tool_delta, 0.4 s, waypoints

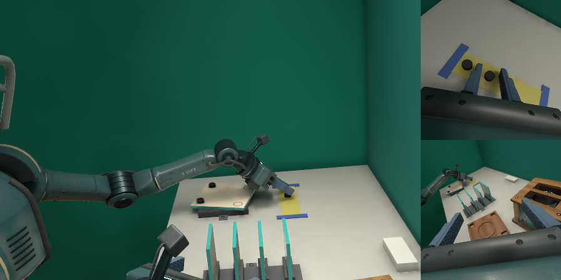R -39 393 617, 49 29 82, 85 5 -52, 110. L 149 598 1345, 75 64 15, 22 -3 -97, 32. Base. Camera 625, -3 31 95, 99 11 0

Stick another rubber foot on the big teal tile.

L495500507500500500500 B500500500
